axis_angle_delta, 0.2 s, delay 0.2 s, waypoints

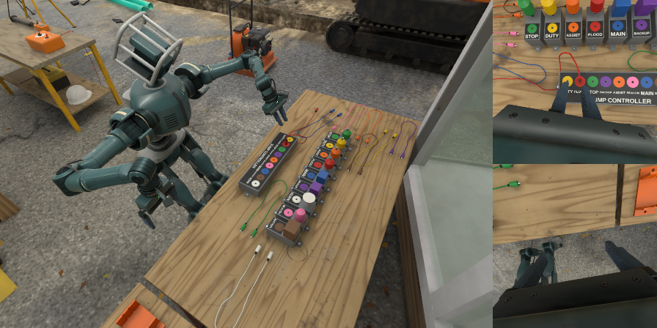R 396 -444 236, 0 0 -100, 0 -100 0, 110. L 546 228 182, 49 3 -87, -26 -95 -18, 24. Base. Camera 897 -721 988, -35 58 -74, 88 47 -4

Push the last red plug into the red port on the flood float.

right position: 0.3 0.2 -0.1; rotation: -0.52 0.84 0.16 0.3
left position: 0.3 0.2 -0.3; rotation: -0.54 0.82 0.16 0.3
base: 7.8 2.6 7.6
